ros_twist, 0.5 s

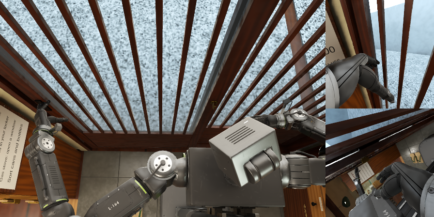R 283 -131 1026, -24 82 52, 18 57 -80, 26, tips 12 20 105, 18 59 105, 3 59 105, -10 59 102, -23 60 92. L 297 624 1062, 58 -28 -77, -63 -75 -20, 81, tips 13 10 103, 18 -89 104, 3 -90 105, -11 -90 102, -24 -88 86. Camera -33 212 1982, 35 0 -94, 1 -100 0

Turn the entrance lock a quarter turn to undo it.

right_twist: {linear: {x: 0.016, y: 0.104, z: -0.056}, angular: {x: 0.73, y: 0.99, z: -0.37}}
right_gripper: {position: 0.026}
right_thumb: {thumb_x: 0.000, thumb_y: 0.000, thumb_z: 0.000}
right_index: {index_x: 0.000, index_y: 0.000, index_z: 0.000}
right_middle: {middle_x: 0.000, middle_y: 0.000, middle_z: 0.000}
right_ring: {ring_x: 0.000, ring_y: 0.000, ring_z: 0.000}
right_little: {little_x: 0.000, little_y: 0.000, little_z: 0.000}
left_twist: {linear: {x: 0.019, y: 0.060, z: -0.088}, angular: {x: -0.27, y: -0.33, z: 0.47}}
left_gripper: {position: 0.081}
left_thumb: {thumb_x: 0.000, thumb_y: 0.000, thumb_z: 0.000}
left_index: {index_x: 0.000, index_y: 0.000, index_z: 0.000}
left_middle: {middle_x: 0.000, middle_y: 0.000, middle_z: 0.000}
left_ring: {ring_x: 0.000, ring_y: 0.000, ring_z: 0.000}
left_little: {little_x: 0.000, little_y: 0.000, little_z: 0.000}
